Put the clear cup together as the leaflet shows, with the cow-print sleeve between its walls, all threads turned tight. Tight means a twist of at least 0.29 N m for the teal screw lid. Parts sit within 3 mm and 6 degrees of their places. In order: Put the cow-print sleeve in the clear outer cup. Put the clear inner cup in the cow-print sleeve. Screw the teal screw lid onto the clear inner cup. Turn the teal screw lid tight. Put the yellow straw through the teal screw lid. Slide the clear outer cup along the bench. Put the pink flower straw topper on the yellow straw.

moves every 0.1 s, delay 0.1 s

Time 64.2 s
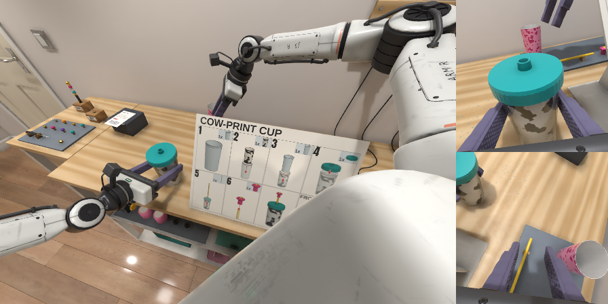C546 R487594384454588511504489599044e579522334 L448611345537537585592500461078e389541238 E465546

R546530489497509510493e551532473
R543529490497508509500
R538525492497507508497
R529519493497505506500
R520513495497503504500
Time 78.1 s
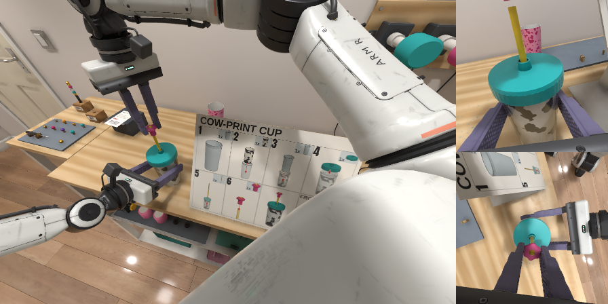C546 R446572341500600500433500426026e520508327 L448611346537537585592500461078e389541239 E465546

R500505500
R500505500
R500505500
R500505500
R500505500e501499500
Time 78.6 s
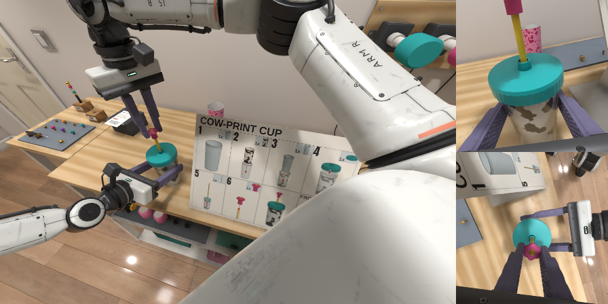C546 R446574341500600500433500426026e520509328 L448611346537537585592500461078e389541239 E465546

R501505500e501498500
R501504500
R500504500
hold
hold
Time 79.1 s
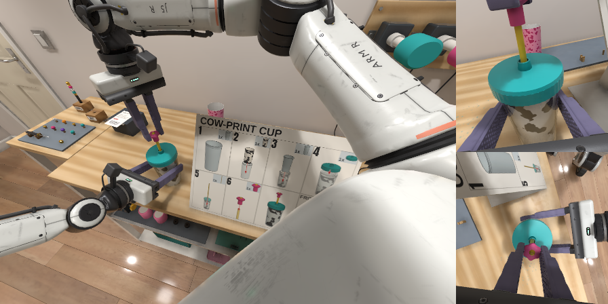C546 R446577341500600500433500426026e520510328 L448611346537537585592500461078e389541239 E465546

R500501500
hold
R500501500500500500525 L500500500500500500526
hold
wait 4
R500498500 L499500498
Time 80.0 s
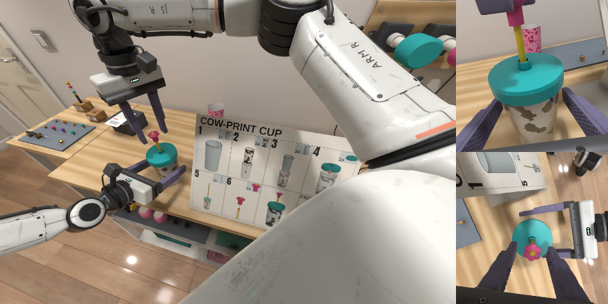C546 R446577341500600500433500426051e520510328 L448611346537537585592500461104e389541239 E465546

R500487500 L496498490
R501475499 L491495480
R509469492 L486491467
R518469485 L482488459
R530476478 L483485459e482485460
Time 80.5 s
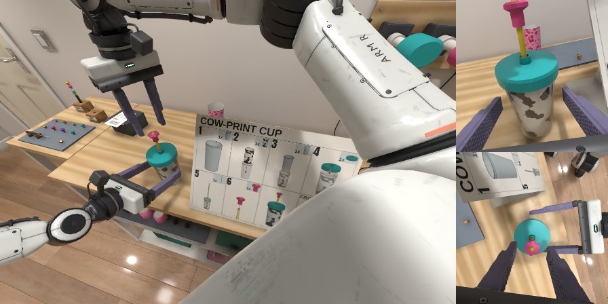C546 R448568339500600500433500426051e522506327 L444609337536538585592500461104e384539231 E465546

R537485473 L486483465
R532491477 L490486474
R522494484 L493490482
R511498491 L495495492
L498499498
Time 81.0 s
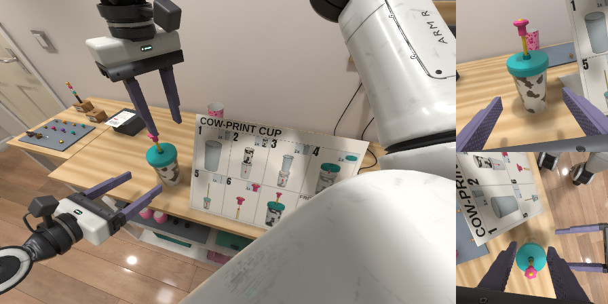C546 R464560328500600501433500426051e539499329 L437602320536537585592500461104e377532213 E465546

hold
hold
R500500500
hold
hold
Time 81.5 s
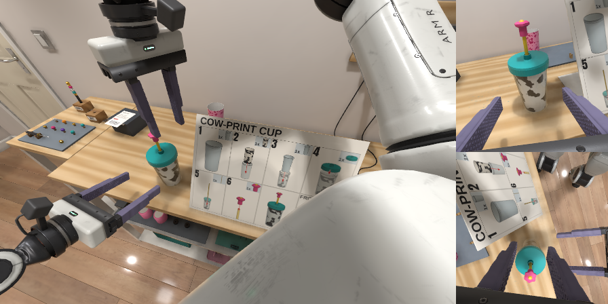C546 R465560327500600500433500426051e539499329 L437602319537537585592500461104e377533212 E465546

hold
hold
hold
hold
hold
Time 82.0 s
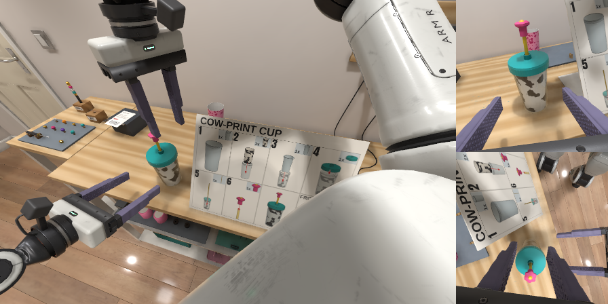C546 R465560327500600500433500426051e539499329 L437602319537537585592500461104e377533212 E465546

done
